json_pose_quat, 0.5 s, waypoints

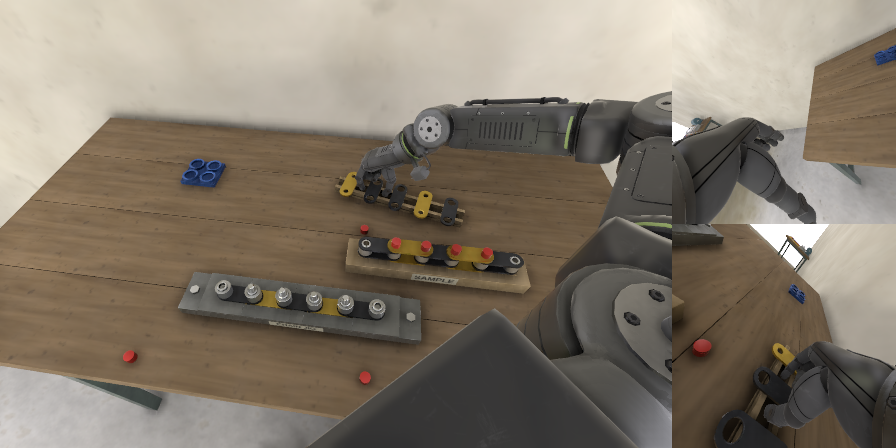R 490 -382 23, 0 0 -100, 81 58 0, 24, tips 12 14 104, 13 64 105, 5 37 62, -8 34 55, -18 33 50. L 475 400 302, 0 0 -100, -100 0 0, 81, tips 13 10 103, 18 -89 104, 3 -90 105, -11 -90 102, -24 -88 86. Base. Head -33 51. Camera 116 -41 525, 52 -34 -78, -54 -84 0
{"right": {"position": [0.490, -0.382, 0.023], "rotation": [0.000, -0.458, -0.889, 0.000], "gripper": 0.024, "thumb": [0.012, 0.014, 0.104], "index": [0.013, 0.064, 0.105], "middle": [0.005, 0.037, 0.062], "ring": [-0.008, 0.034, 0.055], "little": [-0.018, 0.033, 0.050]}, "left": {"position": [0.475, 0.400, 0.302], "rotation": [0.001, 0.707, -0.707, -0.001], "gripper": 0.081, "thumb": [0.013, 0.010, 0.103], "index": [0.018, -0.089, 0.104], "middle": [0.003, -0.090, 0.105], "ring": [-0.011, -0.090, 0.102], "little": [-0.024, -0.088, 0.086]}, "base": [0.000, 0.000, 0.000], "head": [-0.574, 0.895]}

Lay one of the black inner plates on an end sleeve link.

{"right": {"gripper": 0.012, "thumb": [0.012, 0.022, 0.104], "index": [0.013, 0.057, 0.105], "middle": [0.005, 0.037, 0.063]}, "left": {"rotation": [0.001, 0.707, -0.707, 0.000]}}
